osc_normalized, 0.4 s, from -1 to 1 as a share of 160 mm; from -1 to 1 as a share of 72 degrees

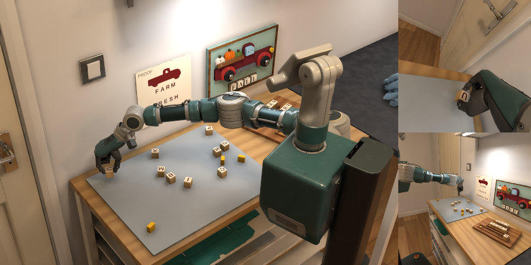R 726 61 62, 0 -1 -100, 68 73 0, 11, tips 15 28 124, 16 64 126, 6 44 69, -10 40 61, -21 39 55. Base. Camera -325 937 1220, 48 -64 -60, -80 -61 0

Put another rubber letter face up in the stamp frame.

[-0.343, -0.379, 0.180, -0.004, 0.000, 0.174, 1.00, 0.000, 0.000, 0.000, 0.001, -0.006, -0.006, 0.000, 0.001, -0.013, 0.000, 0.006, -0.013, -0.001, 0.007, -0.009, 0.000, 0.000, 0.000]
